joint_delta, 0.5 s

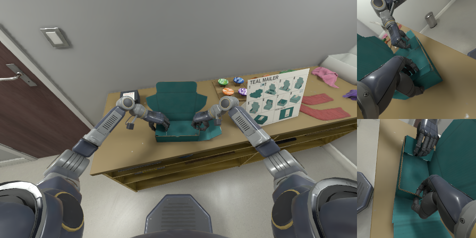R joints 41 50 -68 79 74 -78 -40, 497 -121 835, -14 0 -99, 37 93 -5, 0, tips 18 36 106, 19 50 106, 7 45 63, -10 43 55, -22 42 50. L joints 42 52 -71 76 89 -76 -66, 494 98 847, 1 -13 -99, -3 99 -13, 46, tips 15 -15 125, 21 -77 125, 4 -77 125, -12 -77 122, -28 -79 109. Torso joints 561. Base. Head -1 51. Camera 108 -1 1417, 63 -1 -78, -1 -100 0

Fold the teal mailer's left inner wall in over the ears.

R496500498492500499502500t507520488i504485488m500500501r500500500l501499501 L469535465500464500541483t501491499i499504499m500502499r500506500l500505500 B500500500
